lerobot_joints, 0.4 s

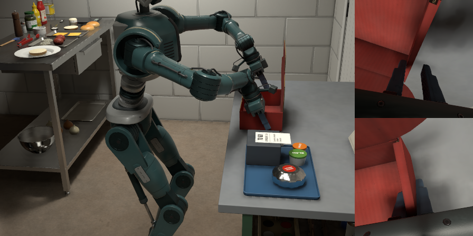R joints 79 36 -99 105 -129 72 -101, 513 -131 22, 44 -2 -90, -3 -100 1, 9. L joints 85 40 -94 111 -122 72 -101, 510 123 88, 46 -8 -89, -2 99 -10, 26. Torso joints 413. Base. Camera 454 -1703 757, -17 90 -41, 99 16 -4
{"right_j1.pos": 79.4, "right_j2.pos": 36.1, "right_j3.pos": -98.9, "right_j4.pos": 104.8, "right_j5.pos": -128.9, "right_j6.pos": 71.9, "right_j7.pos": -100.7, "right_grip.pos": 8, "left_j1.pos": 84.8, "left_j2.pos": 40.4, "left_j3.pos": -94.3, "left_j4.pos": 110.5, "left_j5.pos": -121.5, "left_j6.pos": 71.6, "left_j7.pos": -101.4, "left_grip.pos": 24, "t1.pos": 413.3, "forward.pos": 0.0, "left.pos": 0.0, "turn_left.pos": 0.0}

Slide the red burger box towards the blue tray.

{"right_j1.pos": 79.0, "right_j2.pos": 35.9, "right_j3.pos": -99.5, "right_j4.pos": 105.2, "right_j5.pos": -130.8, "right_j6.pos": 72.0, "right_j7.pos": -99.6, "right_grip.pos": 0, "left_j1.pos": 81.9, "left_j2.pos": 52.7, "left_j3.pos": -82.6, "left_j4.pos": 103.5, "left_j5.pos": -93.6, "left_j6.pos": 62.1, "left_j7.pos": -104.9, "left_grip.pos": 24, "t1.pos": 413.0, "forward.pos": -0.2, "left.pos": 0.2, "turn_left.pos": 0.0}
